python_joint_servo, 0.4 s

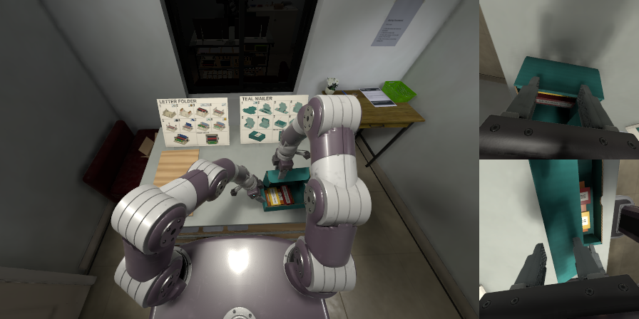R joints 2 34 12 105 -1 30 -96, 447 -205 192, -2 -1 -100, -100 -8 2, 42. L joints -32 29 78 42 60 27 -108, 398 -125 73, 3 -48 -88, 100 7 0, 60. Torso joints 847. Base. Camera 16 -3 865, 61 -2 -80, -4 -100 0
right.servo_j([0.035, 0.602, 0.210, 1.824, -0.016, 0.521, -1.678])
right.gripper.move(0.042)
left.servo_j([-0.558, 0.500, 1.360, 0.729, 1.050, 0.466, -1.884])
left.gripper.move(0.060)
torso.move(0.847)
base.move(0.000, 0.000, 0.000)

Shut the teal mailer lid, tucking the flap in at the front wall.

right.servo_j([0.037, 0.599, 0.219, 1.834, -0.014, 0.501, -1.681])
left.servo_j([-0.561, 0.515, 1.353, 0.724, 1.048, 0.467, -1.880])
